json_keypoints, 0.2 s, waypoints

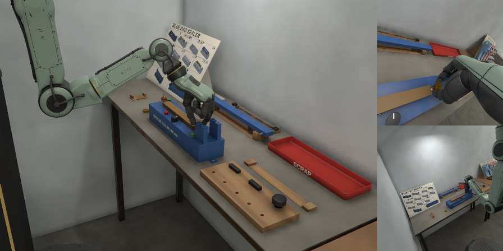R 494 -179 106, 0 0 -100, 65 -76 0, 6, tips 18 38 148, 26 73 150, 8 54 75, -13 52 68. Base. Camera -225 -1154 671, 51 74 -43, 83 -56 2
{"arm": {"points": [493.9, -179.1, 225.7, 485.0, -168.8, 105.7, 502.1, -188.8, 105.7], "thumb": [18.1, 38.1, 148.0], "index": [26.0, 72.9, 150.1], "middle": [8.3, 54.0, 75.3], "ring": [-13.3, 52.1, 67.8]}, "base": [0.0, 0.0, 0.000]}

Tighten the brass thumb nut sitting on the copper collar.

{"arm": {"points": [495.4, -177.8, 226.6, 488.8, -169.7, 106.6, 501.5, -185.1, 106.6], "thumb": [20.1, 44.1, 146.5], "index": [25.5, 66.9, 148.1], "middle": [8.3, 53.6, 76.0], "ring": [-13.3, 52.2, 67.8]}, "base": [0.1, 0.0, 0.000]}
